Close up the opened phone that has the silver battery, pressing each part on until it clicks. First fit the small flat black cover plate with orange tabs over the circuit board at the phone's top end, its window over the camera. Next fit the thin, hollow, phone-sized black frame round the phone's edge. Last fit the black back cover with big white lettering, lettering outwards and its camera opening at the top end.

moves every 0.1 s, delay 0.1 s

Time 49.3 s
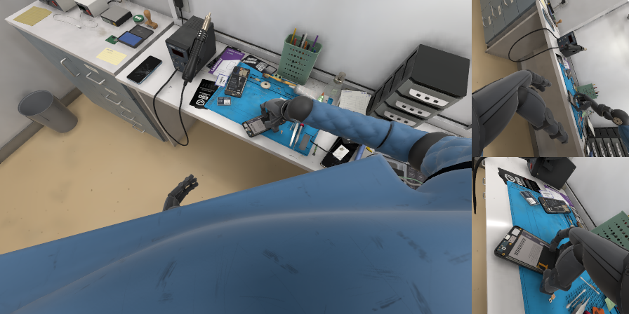C566 R532652356500600499470501595024t517517607i526572608m506544572r487540564e605589291 L469645284587492548542463417096t517513622i529394623m506393625r482393621e407600186 E485566

Ri500498500m500500497r500500497
Rt501506499i500498500m500500497r500500497
Ri500498500m500500497r500500497
Rt500506499i500498500m500500497
Ri500498500m500500497r500501498
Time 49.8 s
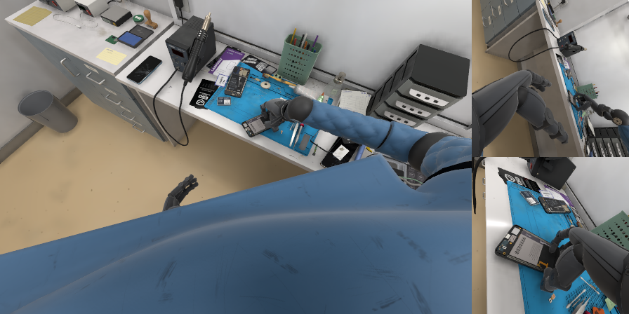C566 R532653356500600500470500595019t517521607i526569607m506544568r487540560e605589291 L469645284587492548542463417096t517513622i529394624m506393625r482393621e407600186 E485566

Rt500504500m500500497
Rt500503500i500500501m500501498r500502499
Rt500502500i500501501m500501501r500501501
Rt500501500m500500503r500500502
Ri500502501m500500504r500499503
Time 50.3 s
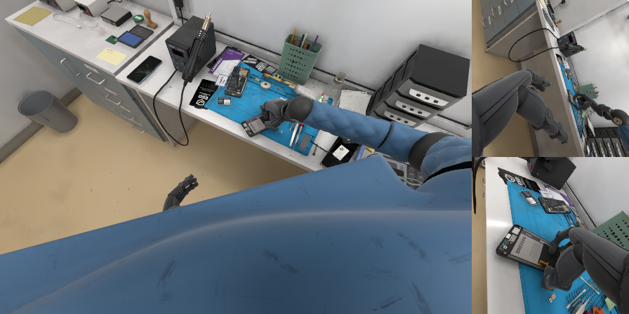C566 R532652356500600500470500595016t517523607i526568608m506544566r487542559e605589291 L469645284587492548542463417096t517513622i529394624m506393625r482393621e407600186 E485566

R500499501r500499503
R500496501t500497500i500504501m500500504r500499503
R500492500t500494500i501507501m500500505r500500505
R500490500t500493501i501508501m500500505r500500505
R499491499500498500500m500500504r500500504
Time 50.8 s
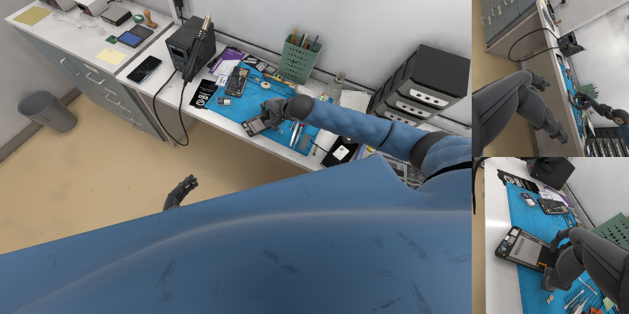C566 R532650356500600500470500596025t517518607i526574609m506544573r487541565e605588291 L469645284587492548542463417096t517513622i529394624m506393625r482393621e407600185 E485566

R497493501498493499500t500497500
R494496503497489498500
R493497504496488498500
R494500503496489499500
R497503501498493500500
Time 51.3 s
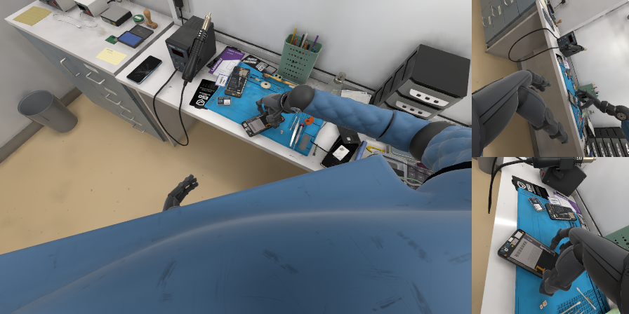C566 R530649358503600494453507588029t517515608i527577609m506544575r487540567e604585296 L469645284587492548542463417096t517513622i529394624m506393625r482393621e407600185 E485566

R499505499
R500505499500500500500
R500504499
R500502499
R500501499
